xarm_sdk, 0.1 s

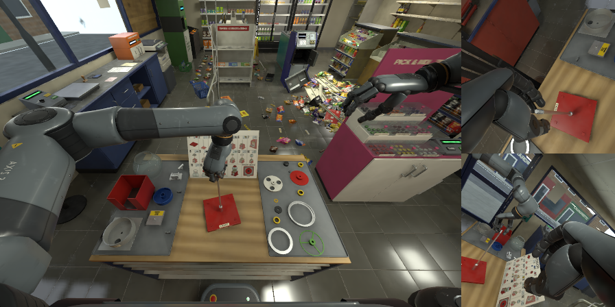R 518 -361 573, 8 40 -91, 17 90 41, 35, tips 17 21 124, 26 72 125, 6 72 124, -13 41 67. L 479 47 366, 28 -13 -95, 86 -41 31, 21, tips 17 -29 124, 25 -66 125, 6 -66 125, -13 -40 67. Base. Head 0 46. Camera 131 -1 811, 70 0 -72, 0 -100 0
right.set_servo_cartesian([517.6, -360.9, 572.8, 156.1, 0.3, 169.1])
right.set_gripper_position(307)
right.move_thumb(17.0, 21.0, 123.6)
right.move_index(25.8, 72.2, 124.9)
right.move_middle(5.6, 72.0, 124.3)
right.move_ring(-13.1, 40.7, 66.5)
left.set_servo_cartesian([479.2, 47.4, 365.7, 161.8, -0.2, 64.8])
left.set_gripper_position(186)
left.move_thumb(16.9, -28.5, 123.7)
left.move_index(25.2, -65.9, 124.8)
left.move_middle(5.6, -66.0, 124.8)
left.move_ring(-13.1, -40.1, 66.6)
base.move(0.0, 0.0, 0.0)
head.move(0.0, 45.9)

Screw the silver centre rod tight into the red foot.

right.set_servo_cartesian([517.8, -360.4, 572.9, 156.1, 0.3, 169.1])
right.set_gripper_position(310)
right.move_thumb(16.8, 20.2, 123.6)
right.move_index(25.9, 72.2, 124.8)
right.move_middle(5.6, 72.2, 124.3)
right.move_ring(-13.3, 40.7, 66.6)
left.set_servo_cartesian([479.4, 49.8, 366.2, 161.7, -0.2, 90.1])
left.set_gripper_position(189)
left.move_thumb(16.8, -27.7, 124.2)
left.move_index(25.5, -66.1, 124.8)
left.move_middle(5.6, -65.9, 124.8)
left.move_ring(-13.3, -40.7, 66.4)
